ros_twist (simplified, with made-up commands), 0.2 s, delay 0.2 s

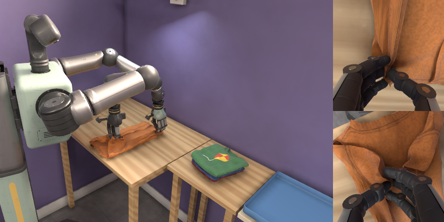R 372 70 61, 1 0 -100, 2 100 0, 0, tips 0 -4 143, 23 1 144, 0 12 148, -23 1 144. L 645 87 35, 8 3 -100, -21 98 1, 0, tips 0 7 143, 23 -6 146, 0 -11 147, -23 -7 146. Base. Camera -33 -1051 788, 49 76 -43, 86 -51 6

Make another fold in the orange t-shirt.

right_twist: {linear: {x: -0.010, y: 0.029, z: -0.015}, angular: {x: 0.00, y: 0.00, z: -0.06}}
right_gripper: {position: 0.000}
right_thumb: {thumb_x: 0.000, thumb_y: 0.000, thumb_z: 0.000}
right_index: {index_x: 0.000, index_y: 0.000, index_z: 0.000}
right_middle: {middle_x: 0.000, middle_y: 0.000, middle_z: 0.000}
right_ring: {ring_x: 0.000, ring_y: 0.000, ring_z: 0.000}
left_twist: {linear: {x: 0.000, y: 0.007, z: -0.007}, angular: {x: 0.00, y: 0.00, z: 0.00}}
left_gripper: {position: 0.000}
left_thumb: {thumb_x: 0.000, thumb_y: 0.000, thumb_z: 0.000}
left_index: {index_x: 0.000, index_y: 0.000, index_z: 0.000}
left_middle: {middle_x: 0.000, middle_y: 0.000, middle_z: 0.000}
left_ring: {ring_x: 0.000, ring_y: 0.000, ring_z: 0.000}
cmd_vel: {linear: {x: 0.000, y: 0.000}, angular: {z: 0.00}}
